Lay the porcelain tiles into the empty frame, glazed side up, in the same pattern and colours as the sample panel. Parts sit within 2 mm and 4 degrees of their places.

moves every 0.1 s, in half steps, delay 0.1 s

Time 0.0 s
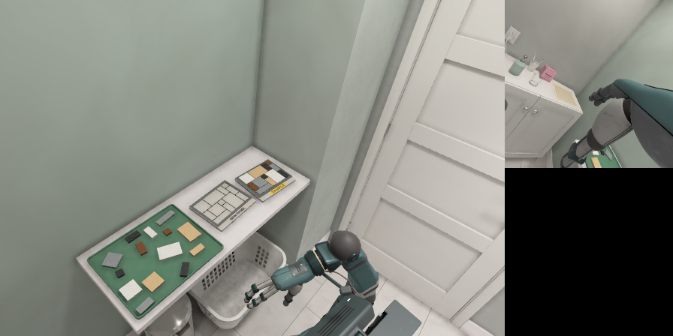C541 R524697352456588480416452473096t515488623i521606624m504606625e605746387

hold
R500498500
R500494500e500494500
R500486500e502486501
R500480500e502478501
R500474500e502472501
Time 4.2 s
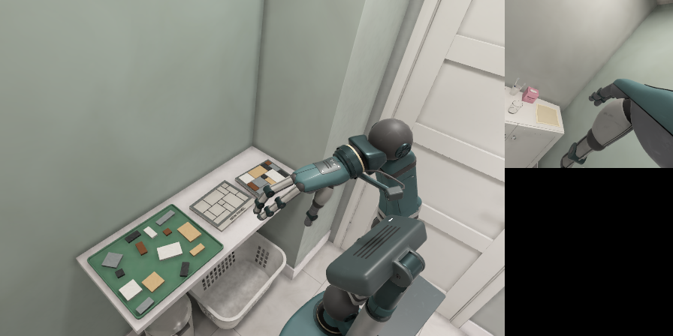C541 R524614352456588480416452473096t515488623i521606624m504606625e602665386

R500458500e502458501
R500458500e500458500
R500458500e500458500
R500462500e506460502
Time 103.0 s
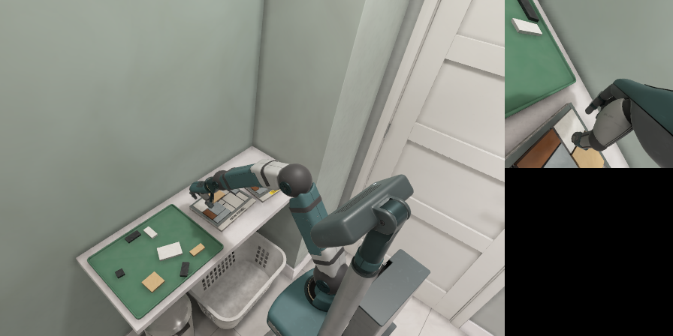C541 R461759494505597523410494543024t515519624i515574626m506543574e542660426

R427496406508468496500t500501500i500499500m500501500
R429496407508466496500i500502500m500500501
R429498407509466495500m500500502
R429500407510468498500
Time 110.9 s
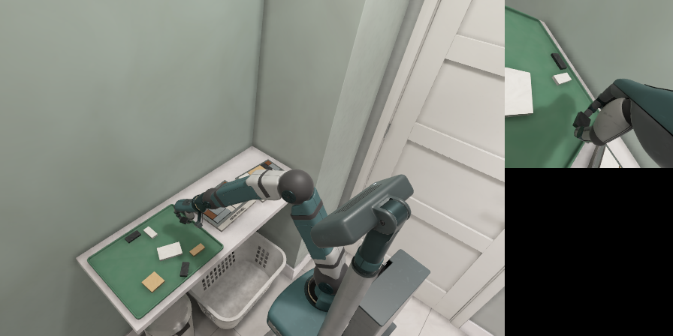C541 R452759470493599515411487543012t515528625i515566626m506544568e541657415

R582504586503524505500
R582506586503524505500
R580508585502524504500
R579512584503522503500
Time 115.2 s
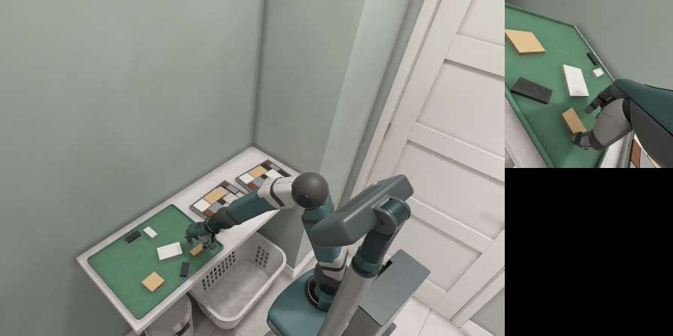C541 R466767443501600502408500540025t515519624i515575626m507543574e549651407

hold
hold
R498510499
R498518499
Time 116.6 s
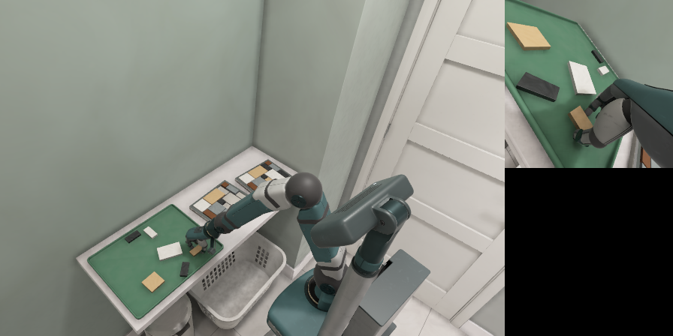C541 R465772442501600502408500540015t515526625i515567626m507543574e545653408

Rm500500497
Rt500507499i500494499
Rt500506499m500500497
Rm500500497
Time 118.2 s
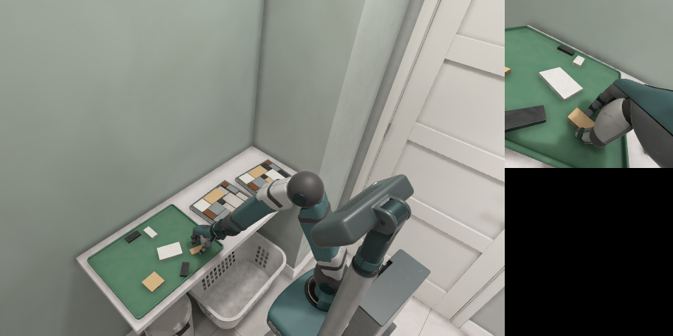C541 R465772443476595480436500576013t514527624i515566626m507543568e547653409

R504504501490520515500
hold
R500502500499502502500
hold
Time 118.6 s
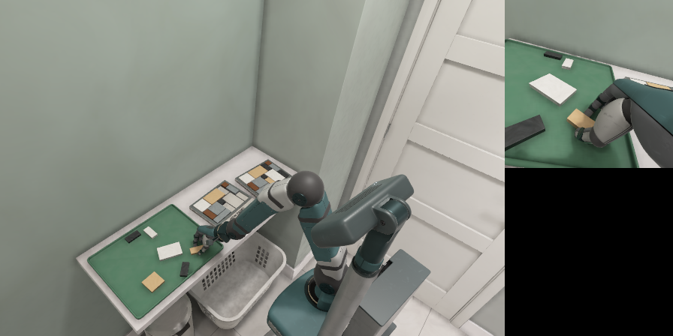C541 R466772443463590477447500585013t514527624i515566626m507543568e547653410

hold
R499500502t501502500i500497500
R499498502500498497500t499500500i500499500
R499488502501496493500t500498500i500502500
R499478502505492491500t500496500i500504500
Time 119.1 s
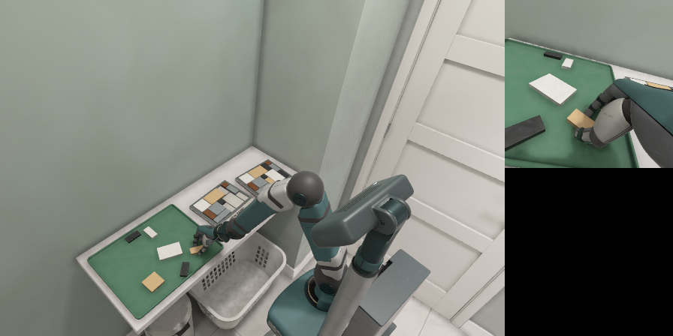C541 R466772443464590476446501584014t514526625i515567626m507543568e547653409

R497478500510484488500t500490500i500511500m500500502
R496488499514476483500t501480500i500521500
R494496498515472482500i500517500m500499503
R497498497515470482500i500511499m500500504
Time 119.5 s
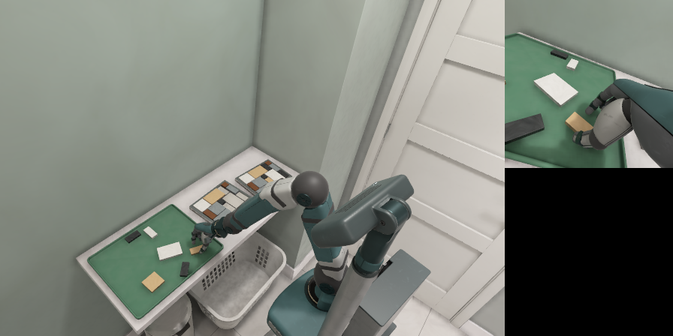C541 R466768443475594479438501578028t514517625i515577626m507543569e549651408

R497498497516470484500
R497498497517470486500m499501503
R495498496517470488500
R497498497517470488500
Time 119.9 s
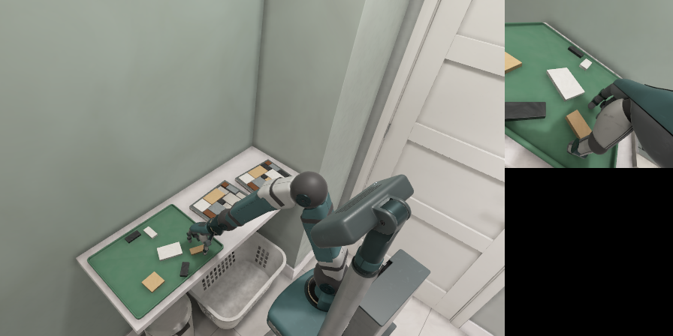C541 R465768443491599487422501563046t515505625i515588625m507543573e549652408

R498498496517470488500
R498498496519470490500
R498500496519470493500
R498500496519470493500
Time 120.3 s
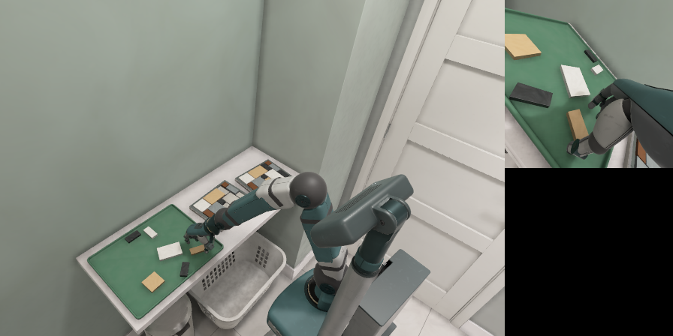C541 R465768443500600499410501544046t515505625i515588625m506544574e548652407

R499500494519470493500
R499500494521470494500
R501500496521470497500
R501500496521470497500
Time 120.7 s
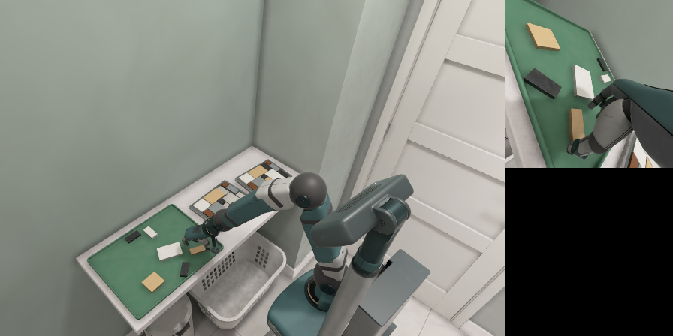C541 R465768442504599514403501523046t515505625i515588625m506544574e548652407

R501500496523470498500
R501502496523472498500
R502502494523472501500
R502502494524472502500
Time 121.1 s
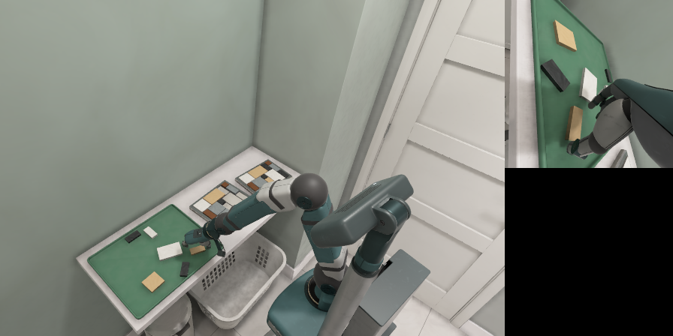C541 R465768442501595531400500502046t515505625i515588625m506544574e548651406

R504502495526474503500
R503502497526474503500
R504502495527476505500
R504502495528476507500
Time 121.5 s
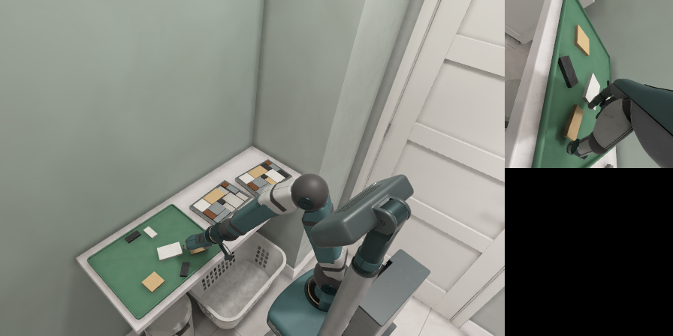C541 R466768442492588547402500482046t515505625i515588625m506544574e549651405

R505502497529478509500
R505504497526480509500
R503504497516488506500
R500502500506496502500
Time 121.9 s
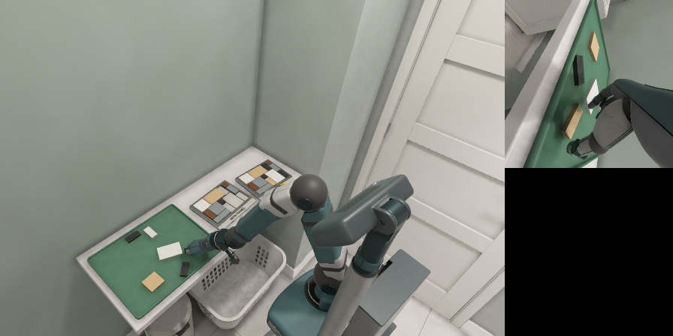C541 R466768442478576562406500467046t515505625i515588625m506544574e548651405

hold
hold
R501508498510494503500
R503518497518490507500
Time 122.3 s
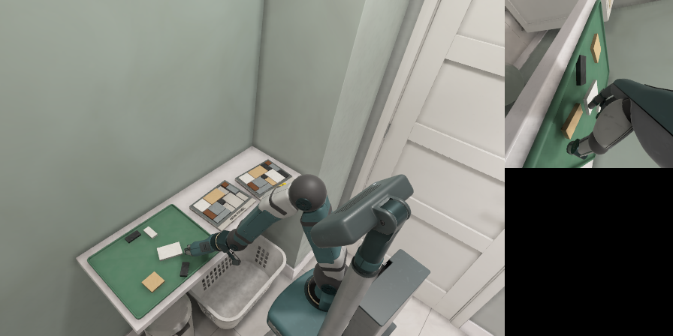C541 R466768442476574563406500465046t515505625i515588625m506544574e547652405

R503522497513492506500
R501522498
hold
hold
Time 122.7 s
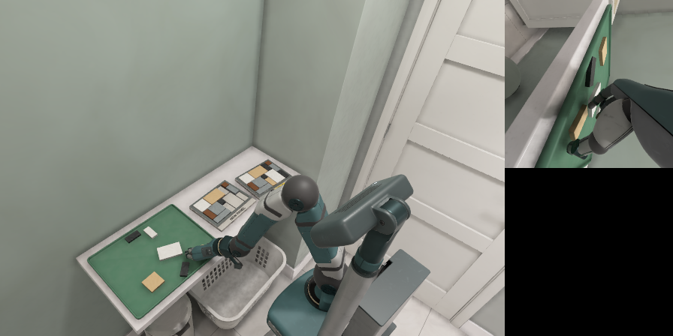C541 R466772441470567568408500460046t515505625i515588625m506544574e542654406

R500500500
hold
Rt500505500i500494500
Rt500511500i500487500
hold
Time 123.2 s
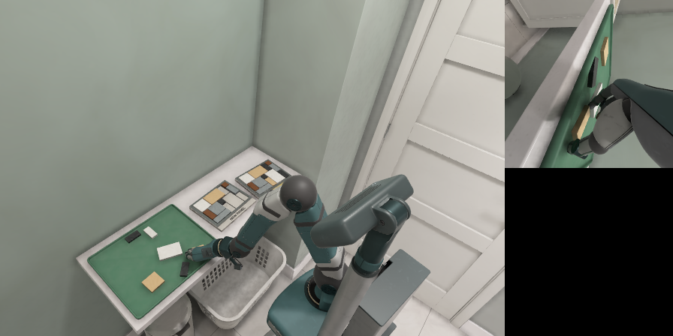C541 R466773441470567568408500460043t515507625i515586625m506544574e542654407

Rt500509500i500495500
Rt501500500i501498500
Rt501502500i501495500m501500498
Rm501500497
Rt500504500
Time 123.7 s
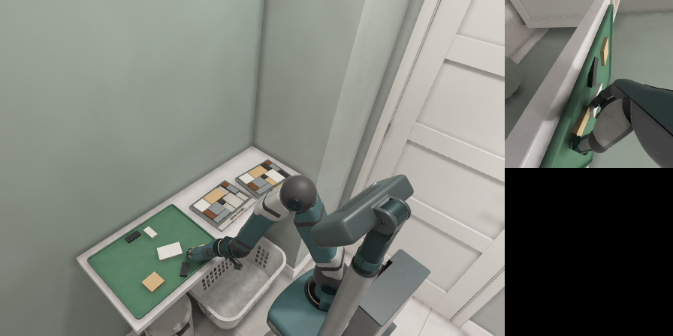C541 R466772441470567568408500460036t515511625i515580625m506544573e542654407

Rt500505500m500500497
Rm500500497
R500500500498500499500m500500497
R499498502488506495500
R497496503478514492500
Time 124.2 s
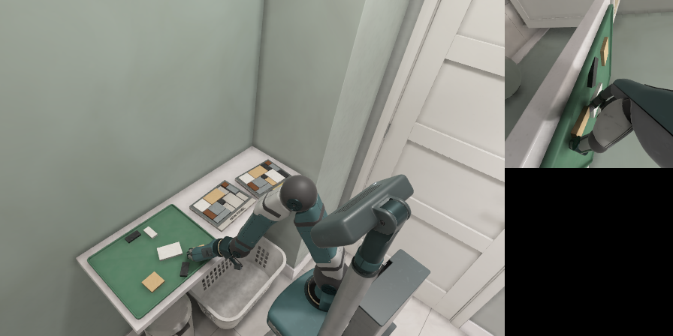C541 R466772441471568567408500460036t515511625i515579626m507544569e542654407

R496496505472518490500
R496496505472520490500
R496496505471522491500
R497498503472524493500
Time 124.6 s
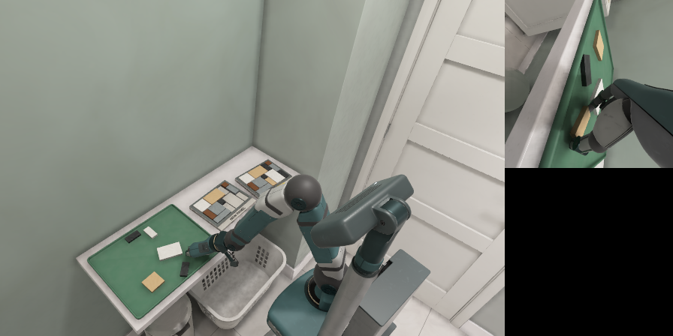C541 R466772442483580557404500471036t514511625i515579626m507544568e545653406

R497498503473524495500
R496498505474524497500
R498500506474526497500
R498500506476526498500t502505500m500500499
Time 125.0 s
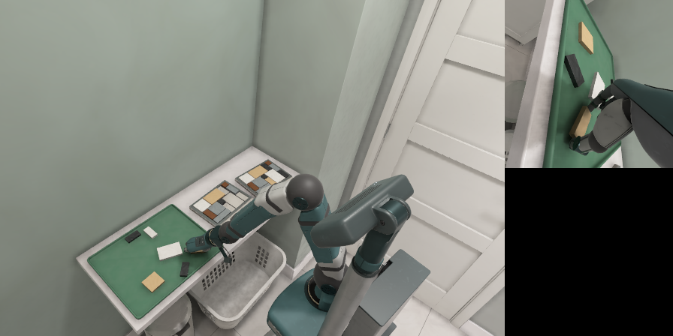C541 R466772442495591542401500488036t514511625i515579626m507544568e546653406

R499500504477528499500
R499500504477528502500
R499500504477528502500
R501502506479528503500
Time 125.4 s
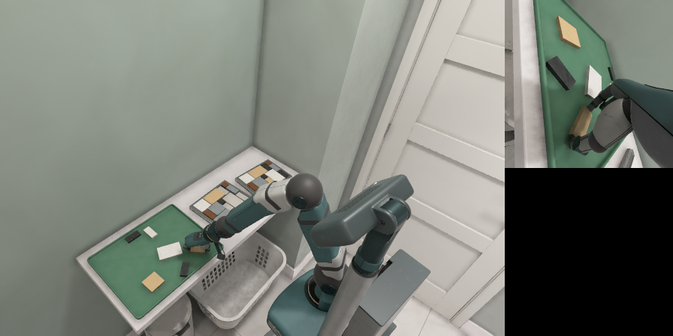C541 R465772442501596528400500506036t514511625i515579626m507544567e546653407

R501502506479528503500
R502502504481530505500
R501502506479530506500
R502502507481530507500
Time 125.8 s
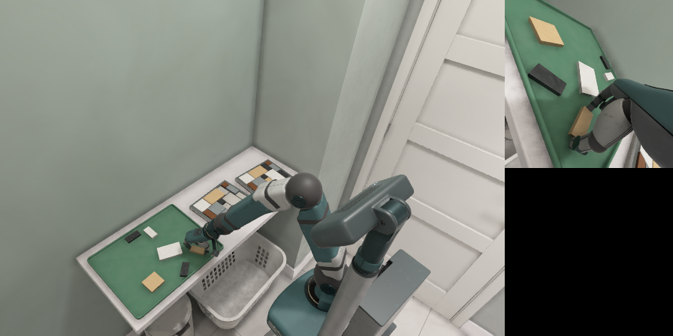C541 R465772442503599510404500529036t515511625i515579626m507544567e545653408

R503502505482530509500
R502502504485526508500
R502498501497504500500
R498494499511482493500
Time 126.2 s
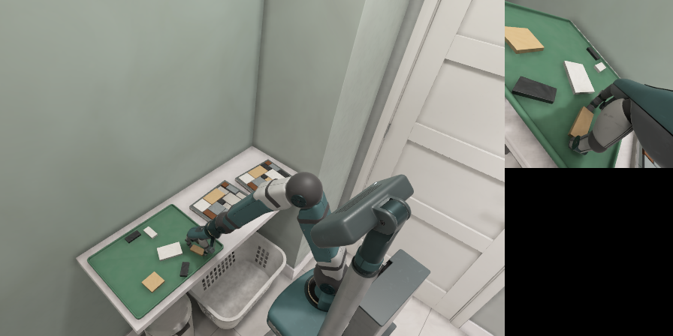C541 R466772442498600498412500547036t515511625i515579626m507544567e546653409

R497492497519472493500
R498492496521468494500
R501492496521468494500
R503488500519472493500
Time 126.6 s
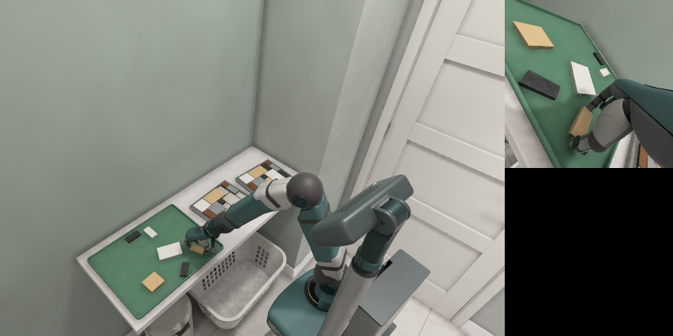C541 R465771442502600507406500533036t516511625i515579626m507544567e546653408

R509472518514486496500
R519454539506502499500
R533452567502516501500
R543464586500522503500
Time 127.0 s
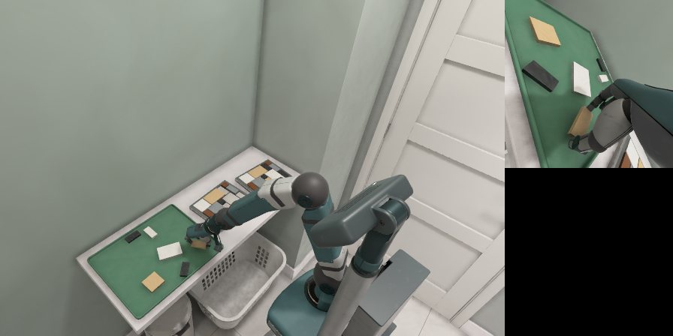C541 R467765446504598517403500523036t516511625i515579626m507544567e551651407

R549476598500526503500
R551484602502526501500
R552492603502526501500
R554500604502526501500
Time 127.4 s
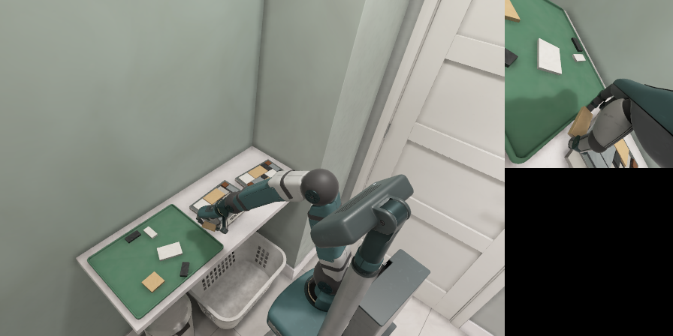C541 R476759465505598517408498539036t516511625i515579626m507544567e556649409

R554504607503526503500
R552510603503524503500
R548516595503522503500
R543524583502518501500
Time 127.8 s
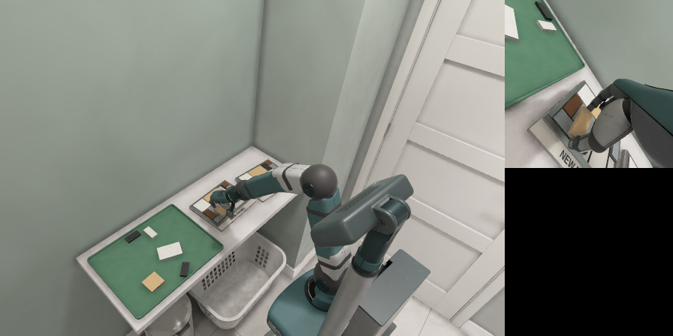C541 R487760485506598517417496555036t516511625i515579626m507544567e556651416

R531526557502512501500
R520526532
R510516513503502500500
hold
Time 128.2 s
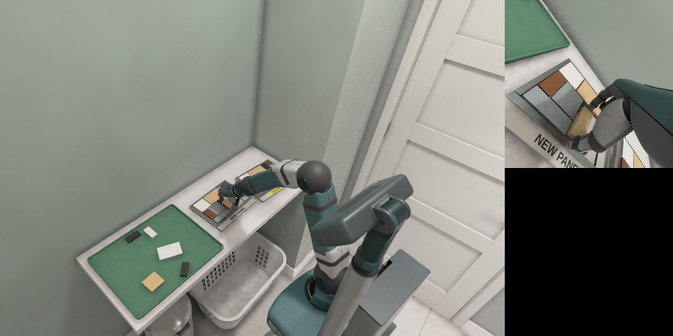C541 R493765498507598517422495563036t516511625i515579626m507544567e554654423

hold
R502498501
hold
Rt499505499
R499502502500502500500
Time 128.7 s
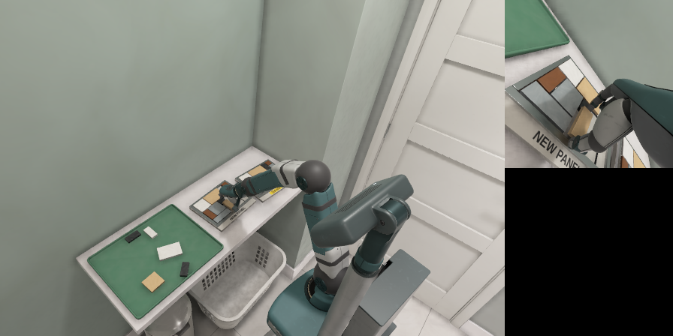C541 R493766498507598518422495563036t516511625i515579626m507544567e554654424

R499506502499502502500
R500508503
R500508503
R500506500
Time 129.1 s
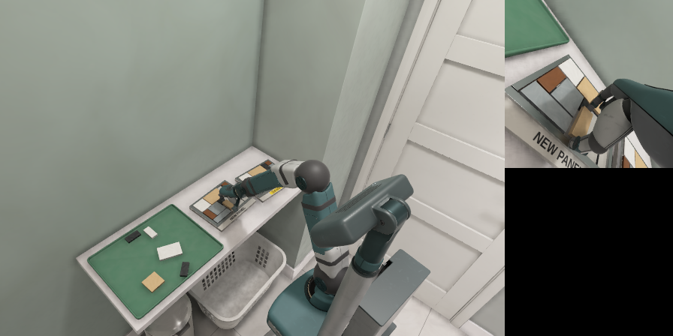C541 R493767499507598517423494563035t515511624i515579626m507544567e554655424

hold
hold
R500500500
hold
R500498500497502500500
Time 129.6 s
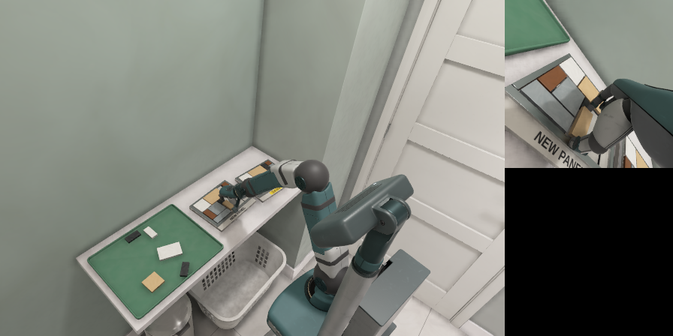C541 R493767499507598517423494563035t515511624i515579626m507544567e553655425

hold
R500498500499502502500
R500500500
R500502500499502502500
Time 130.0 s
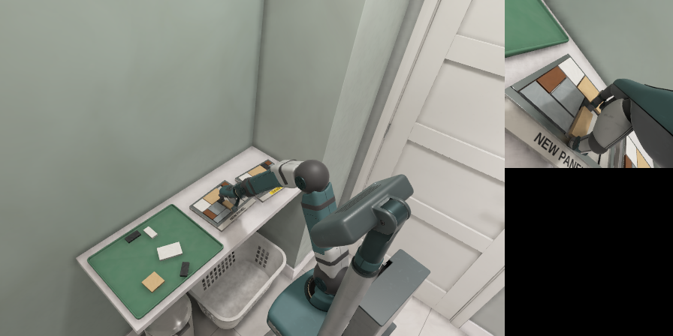C541 R493767499506599516424495565035t515511624i515579626m507544567e554655425

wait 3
Rt500502500i500497500
Rt500499500i500499500
Rt500498500i500502500
Rt500496500i500504500
Ri500504500
